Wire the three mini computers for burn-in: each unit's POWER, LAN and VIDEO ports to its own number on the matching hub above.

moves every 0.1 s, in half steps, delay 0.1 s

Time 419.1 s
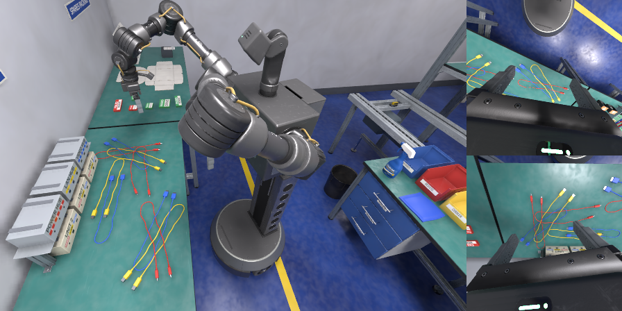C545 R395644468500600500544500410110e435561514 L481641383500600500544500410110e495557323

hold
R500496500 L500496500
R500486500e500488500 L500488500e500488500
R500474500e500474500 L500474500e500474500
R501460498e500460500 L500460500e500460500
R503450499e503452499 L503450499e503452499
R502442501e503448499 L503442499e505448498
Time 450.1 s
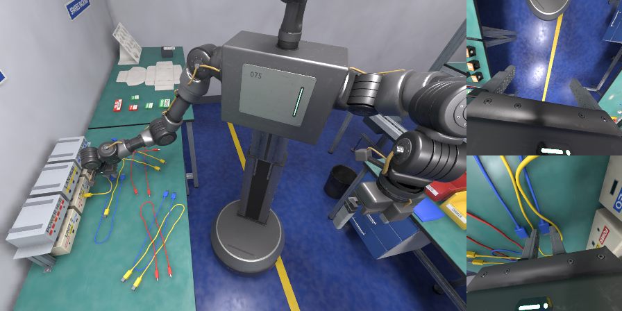C545 R357718418495595532401500483022e430654433 L580612306500600500599500514110e640527312

R499508497
R500508500
R500508500
hold
hold
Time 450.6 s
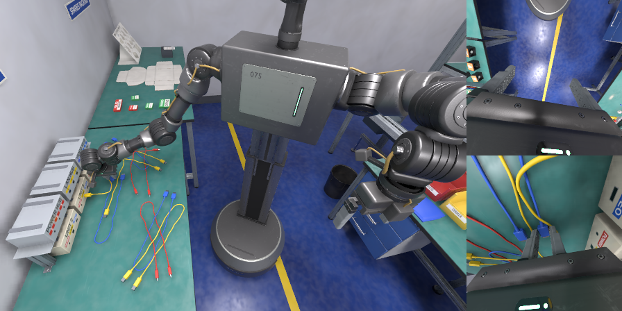C545 R357720417494595532402500482022e430654432 L580612306500600500599500514110e640527312

hold
R500500500500500500478
hold
hold
hold
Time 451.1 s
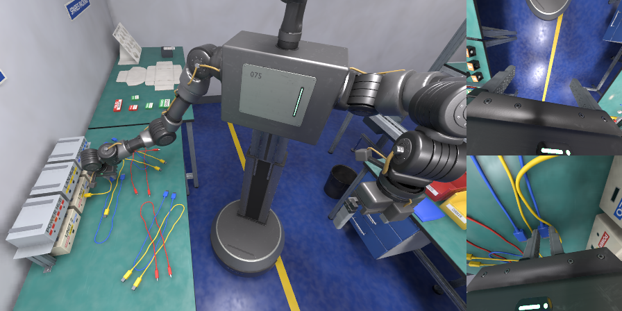C545 R357720417494595532402500482019e429654432 L580612306500600500599500514110e640527312

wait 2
R501500498
R502498492
R504496484
R504492475
R506488471
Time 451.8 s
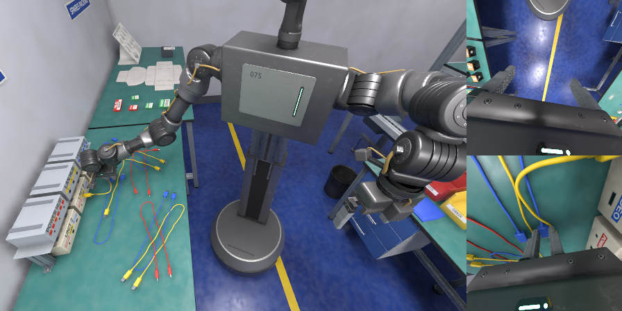C545 R357719416494595532402500482019e429654432 L580612306500600500599500514110e640527312

R506480476
R503476486
R501482494
hold
R500498500
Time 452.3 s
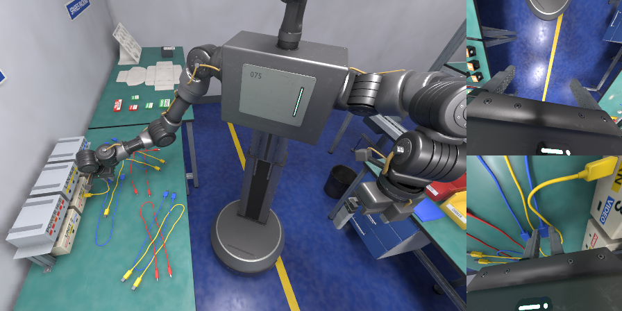C545 R358715411494595532402500482019e429654430 L580612306500600500599500514110e640527312

hold
hold
R502486501
R504472500500496500500
R522468505500484500500
R541474508500466500500
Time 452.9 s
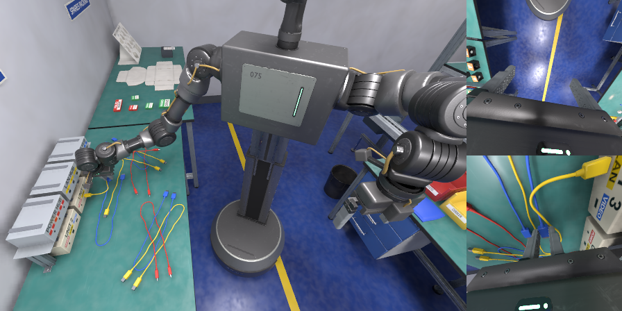C545 R359712411493595532402500480019e430654431 L580612306500600500599500514110e640527312

R542482506500446500500
R527486500500432500500
R505492494500424500500
R488498489500422500500
R473502483500422500500
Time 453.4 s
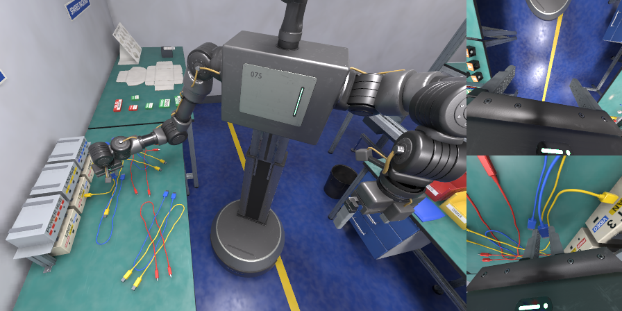C545 R365708411479595524424500435019e440659441 L581612306500600500599500514110e640527312

R465504482500422500500e500500496
R459504479500422500500
R459506479500422500500
R457508478498424499500
R456512477498426499500
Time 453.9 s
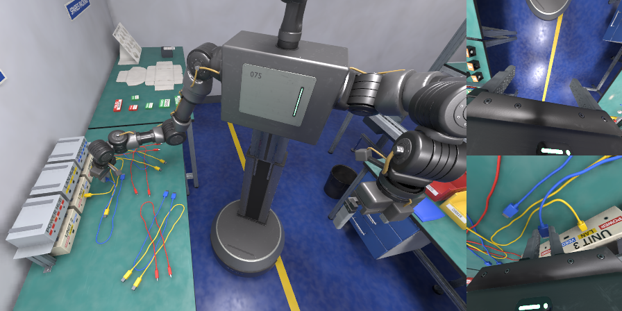C545 R356709407468595507481500402019e440659440 L580612306500600500599500514110e640527312

R457518478500436500500
R460524481500452500500
R464524486499474502500
R470520489
R483512493
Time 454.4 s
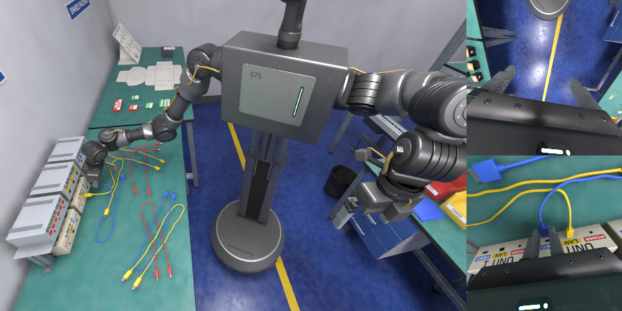C545 R346714402468595493522500402019e430654439 L580612306500600500599500513110e640527312

hold
R500500500500500500500
hold
hold
R493498501
R485498499
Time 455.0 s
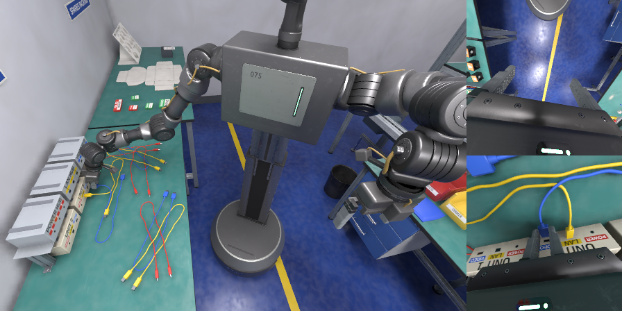C545 R344715401468595493522500402019e428653439 L580612306500600500599500514110e640527312

R481498497
R484500496
R484500496
R480498494
R473498495498500504500
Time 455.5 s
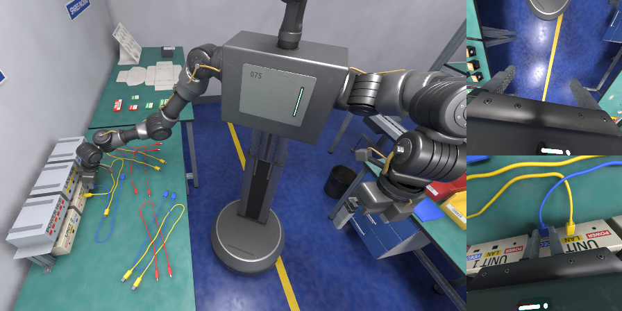C545 R341715401469595493522500402019e425650437 L581612306500600500599500513110e640527312

R470498493499500506500
R471498494
R479498496
R489498499497500505500
R499500502498500504500
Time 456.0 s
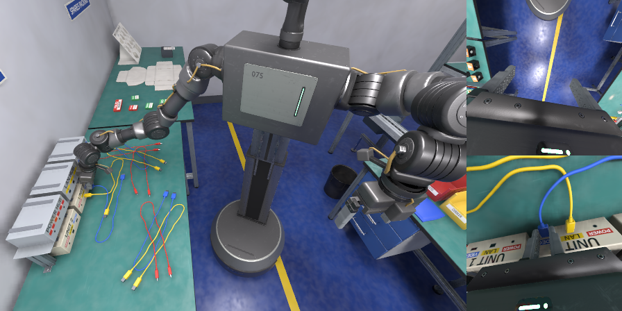C545 R340715400469595494522501402019e422648436 L581612306500600500599500513110e640527312

R502500501499500502500
hold
hold
hold
hold
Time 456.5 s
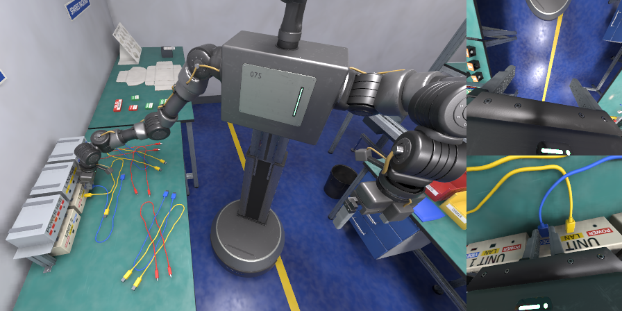C545 R340715400468594493522500402019e424649437 L581612306500600500599500514110e640527312

R502500501500500500517
hold
hold
R500498500
R502492501
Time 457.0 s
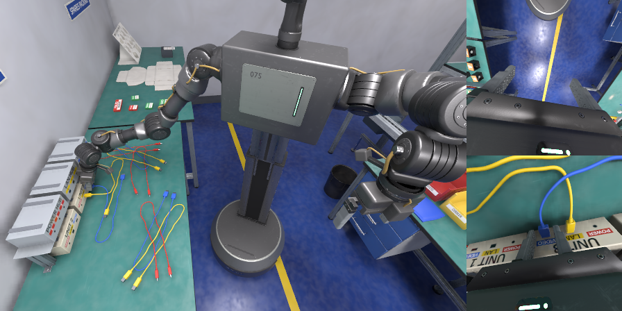C545 R340715401468595493522500402036e424650437 L580612306500600500599500514110e640527312

R504480500
R513470509500492500500
R522468518500476500500
R531474532500456500500
R536482539498438499500e506500537
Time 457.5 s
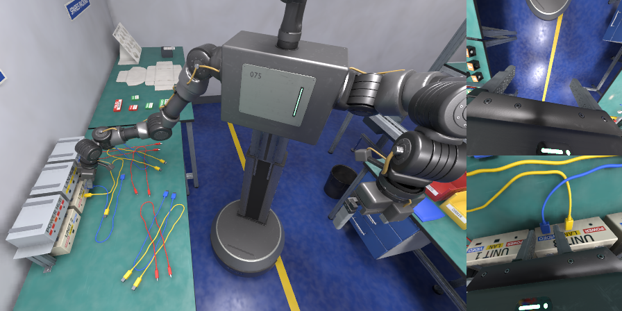C545 R342711402468594491528500404036e426651439 L580612305500600500599500514110e640527312

R543490547498428499500e497492548
R544494550501424498500
R548496554501422498500
R550496555501420498500e481468571
R552498556498420499500e477456587
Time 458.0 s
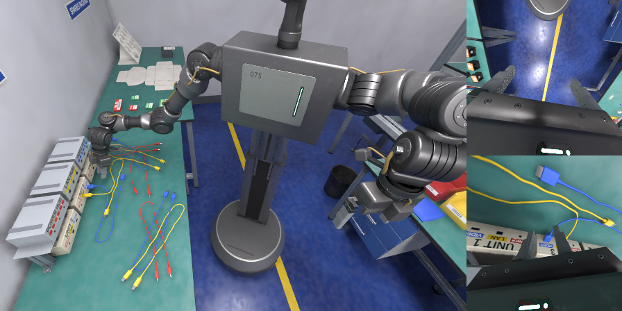C545 R352708413478595476576501435036e426650450 L580612306500600500599500514110e640527312

R553500559498422499500e475444595
R554500562499422497500e473434594
R554502564501422498500e474428585
R554502564501420498500e472422576
R554500564499422497500e471420564
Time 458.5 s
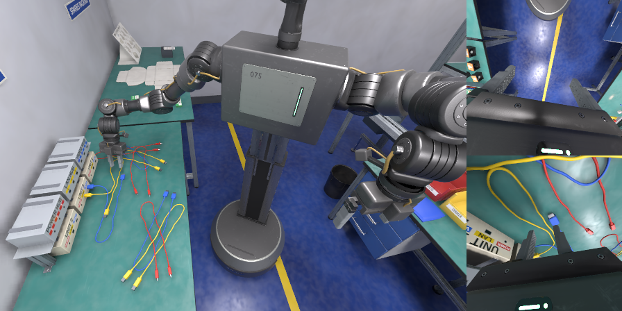C545 R365708427498595468600501495036e421637472 L580612306500600500599500514110e640527312

R554500564499422497500e470418554
R554500566500422500500e470418545
R553502568500422500500e468414535
R553502568500422500500e471422525
R553502568501424498500
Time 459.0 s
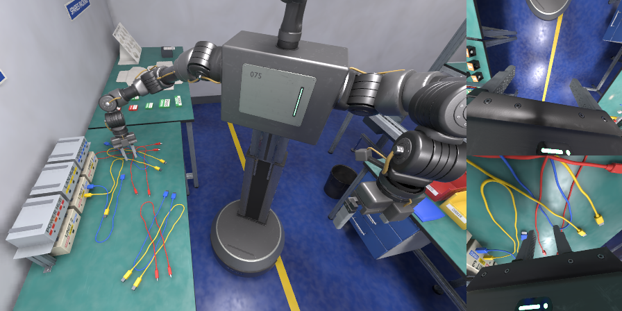C545 R378708443518595474582500558036e415617485 L580612306500600500599500514110e640527312

R550500564500424500500
R549500566500422500500
R546502564500422500500
R544504563501422498500
R541504560501424498500e500480509
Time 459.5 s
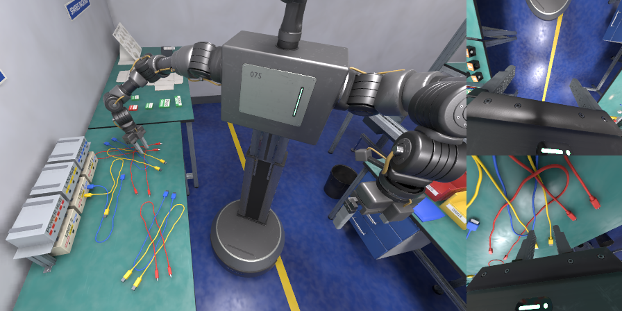C545 R390709459531595490529500596036e411605489 L580612306500600500599500514110e640527312

R535504554500430500500e504484513
R531504545500446500500
R522504532500464500500
R511502517
hold
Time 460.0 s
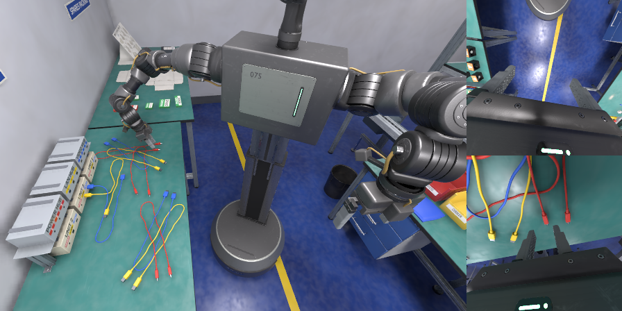C545 R399710471532595507478500598036e411601491 L580612306500600500599500513110e640527312

R500500500500500500500
hold
R500504500
R498528504500502500500
R498552504500504500500
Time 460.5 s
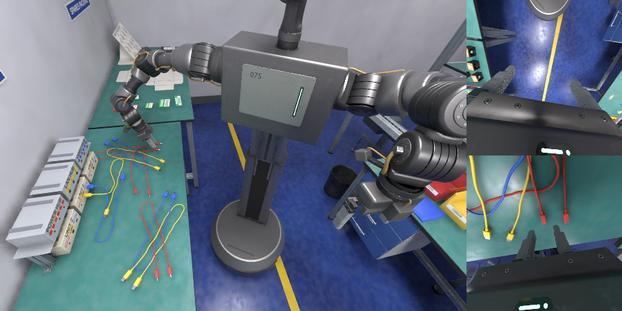C545 R399710472532595508476500597036e411601491 L580612306500600500599500514110e640527312

R498558504
R497546501
R500526500
hold
hold
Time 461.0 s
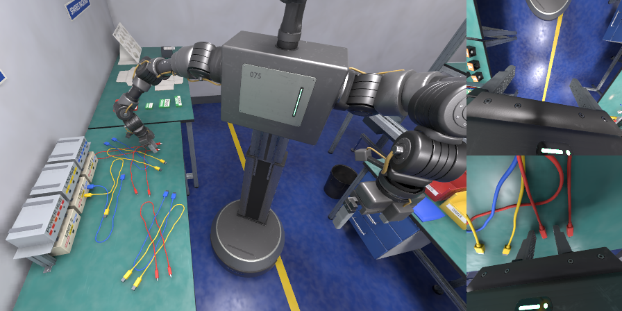C545 R398721472532594507478500597036e412610487 L580612306500600500599500513110e640527312

hold
hold
R500500500500500500464
hold
hold
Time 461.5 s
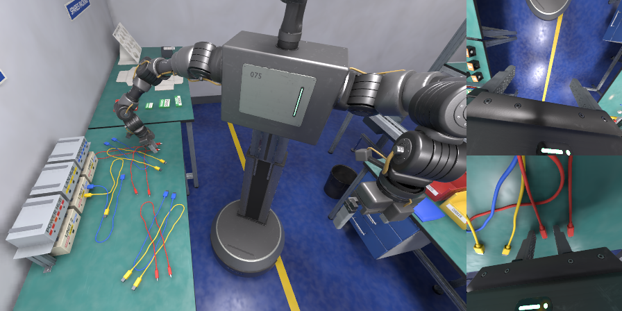C545 R399721472532595507477500597036e412610487 L580612306500600500599500514110e640527312

hold
hold
hold
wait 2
R500492500
R500476500
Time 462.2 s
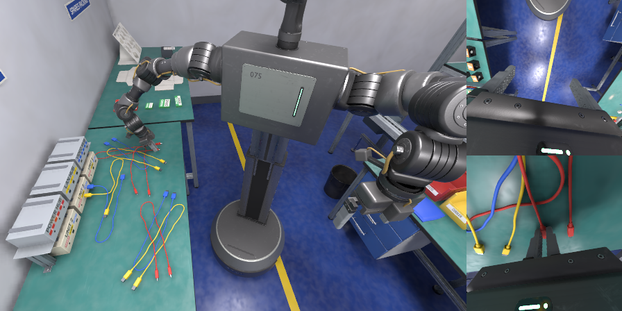C545 R399721472532595507477500597010e412609487 L580612306500600500599500514110e640527312

R494462495500508500500
R487456486500524500500
R479458476500544500500
R470462466500562500500
R467470460501572498500
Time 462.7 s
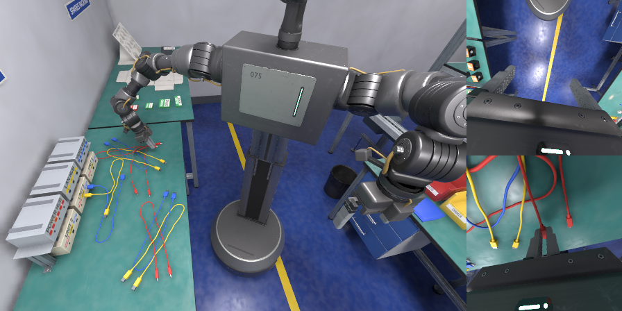C545 R396713470532595502492500600010e411604490 L580612306500600500599500514110e640527312

R462478456500576500500
R459486454500576500500
R456490455500576500500e516532499
R454494454498576499500
R454496454500576500500
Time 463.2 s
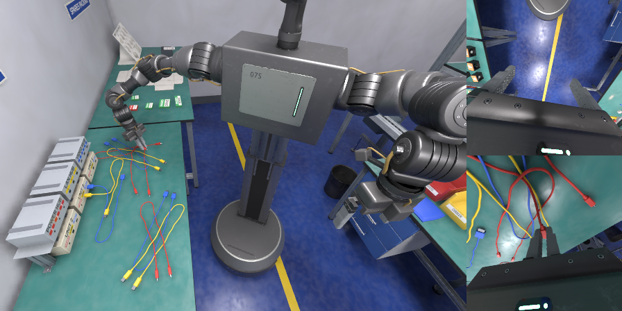C545 R387707460528595483553500585010e414608490 L580612306500600500599500514110e640527312

R452498453500578500500e511518501
R450498454500578500500e512520499
R450500454499578502500e514526498
R450500454499576502500e521536495
R452502455500576500500e520538492
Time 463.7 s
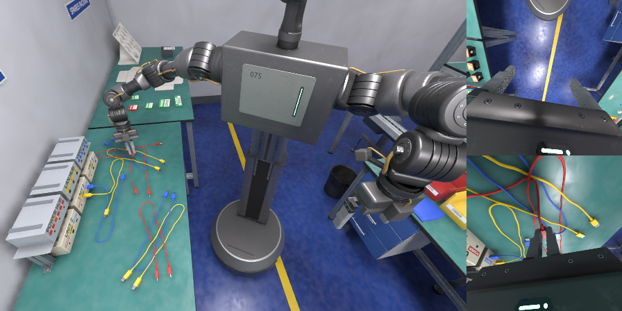C545 R375707448512595470594500535010e417614490 L580612306500600500599500514110e640527312

R451500456500576500500e518542487
R450502458500576500500
R451502459500576500500
R451504461500578500500
R452504462502576501500
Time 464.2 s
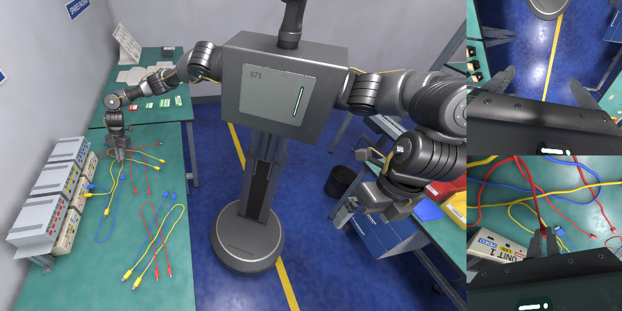C545 R362707438491595469596499471010e420624486 L580612306500600500599500514110e640527312

R452506462502576501500
R452508462500576500500
R454512463500576500500
R457516466500576500500
R460522468502570501500
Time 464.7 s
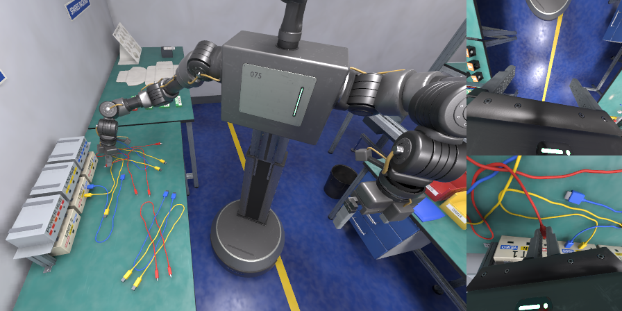C545 R351709429474595481559499419010e420633475 L580612306500600500599500514110e640527312

R462524469502556501500
R468526470501534503500
R471524474499516502500
R481518481
hold
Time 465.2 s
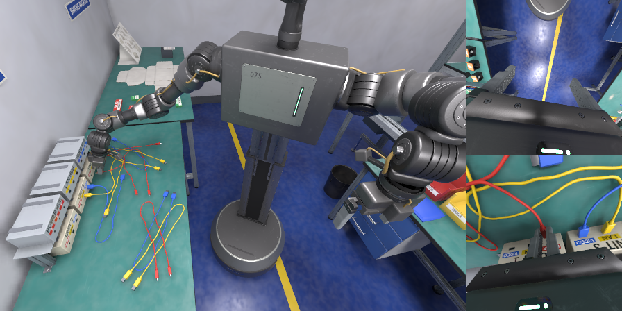C545 R342715421468595493522500402010e417639460 L580612305500600500599500513110e640527312

hold
hold
hold
R500500500
R494500499
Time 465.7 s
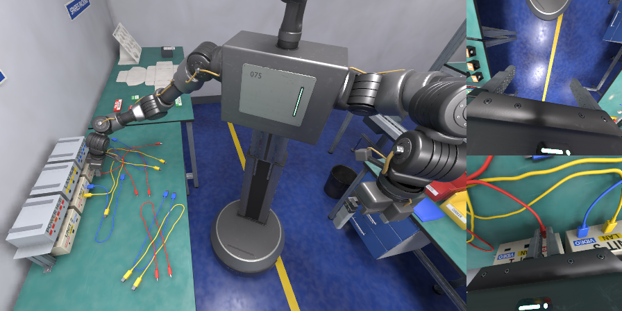C545 R341716420468594493522500402010e417639458 L580612306500600500599500514110e640527312

R486500497
R482498495
R482498495
R484500496
R482500495
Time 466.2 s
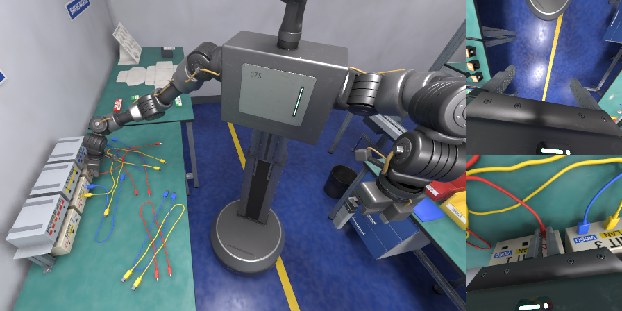C545 R338716419468595493522500402010e414637456 L580612306500600500599500514110e640527312

R476500494
R471500494500500504500
R470500493
R473500495498502508500
R486500497498502504500
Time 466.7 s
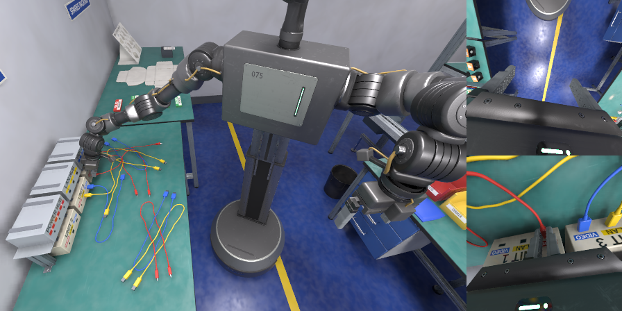C545 R335716419469595493522500403010e412636453 L581612306500600500599500513110e640527312

R497500501499502502500
R504500502500500500500
hold
hold
hold
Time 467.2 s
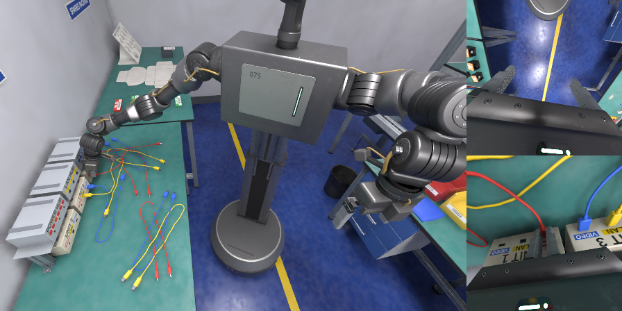C545 R335716419468594493522500402010e413637454 L580612306500600500599500514110e640527312

R504500500500500500526
hold
hold
hold
R500498500
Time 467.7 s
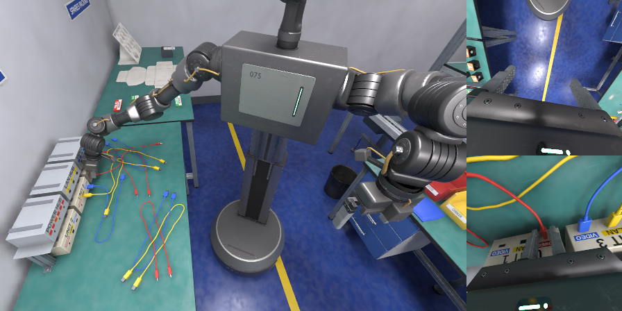C545 R336717419468594493522500402030e413637454 L580612306500600500599500514110e640527312

hold
R500492500
R506480501
R516468504500492500500
R530464507501476498500
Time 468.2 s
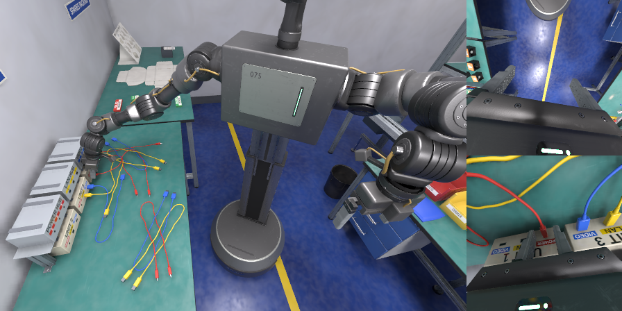C545 R336715419468594493522500402036e413637455 L580612305500600500599500513110e640527312

R545466508500456500500
R554474508500438500500
R564484511500426500500
R566490512499422497500
R572496513499420497500
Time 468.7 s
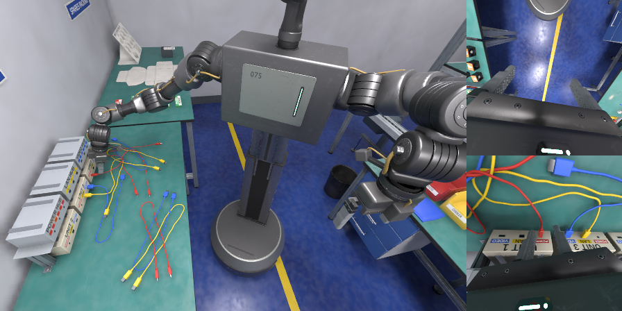C545 R347708420472594482557501418036e417634468 L580612306500600500599500514110e640527312

R574498514499420497500
R579500514500420500500e514482543
R578500516500420500500
R578502516498422499500
R577502517498422499500
